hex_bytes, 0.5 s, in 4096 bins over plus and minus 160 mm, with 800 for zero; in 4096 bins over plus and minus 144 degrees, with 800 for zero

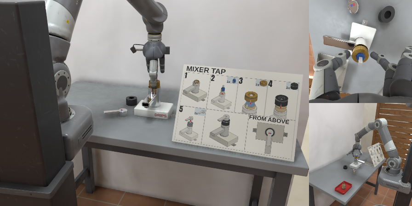R 3 369 1172, 0 100 0, 7 0 100, 59, tips 0 -42 175, 30 123 159, 0 40 178, -30 125 157. Camera 528, 0 38 93, 100 -1 0

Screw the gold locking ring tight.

8018038007FD8014D49C5800800800800800800800800800800800800
